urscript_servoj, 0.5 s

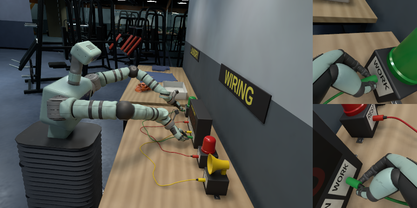R joints 107 27 -101 65 -146 71 -5, 743 -34 43, 78 42 -47, 16 -85 -50, 1, tips 7 28 104, 14 47 105, 6 38 53. L joints 109 61 -122 71 -128 42 -15, 751 385 42, 78 -30 -56, -5 -91 41, 3, tips 14 -28 104, 14 -49 106, 6 -37 52. Torso joints 155. Base. Camera 579 -1120 652, -2 93 -36, 100 4 6
servoj([1.8635, 0.4646, -1.7708, 1.1372, -2.5474, 1.2470, -0.0910]) # right
rq_move(251) # right
set_thumb([0.007, 0.028, 0.104]) # right
set_index([0.014, 0.047, 0.105]) # right
set_middle([0.006, 0.038, 0.053]) # right
servoj([1.8940, 1.0726, -2.1357, 1.2460, -2.2372, 0.7259, -0.2536]) # left
rq_move(246) # left
set_thumb([0.014, -0.028, 0.104]) # left
set_index([0.014, -0.049, 0.106]) # left
set_middle([0.006, -0.037, 0.052]) # left
set_torso([0.155])
set_base([0.000, 0.000, 0.0000])

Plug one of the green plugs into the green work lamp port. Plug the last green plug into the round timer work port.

servoj([1.8638, 0.4652, -1.7722, 1.1402, -2.5498, 1.2492, -0.0874]) # right
rq_move(204) # right
set_thumb([0.013, 0.018, 0.105]) # right
set_index([0.013, 0.060, 0.106]) # right
set_middle([0.005, 0.037, 0.061]) # right
servoj([1.8978, 1.0793, -2.1374, 1.2594, -2.2483, 0.7296, -0.2450]) # left
rq_move(235) # left
set_thumb([0.014, -0.025, 0.104]) # left
set_index([0.013, -0.051, 0.106]) # left
set_base([0.000, 0.000, 0.0002])
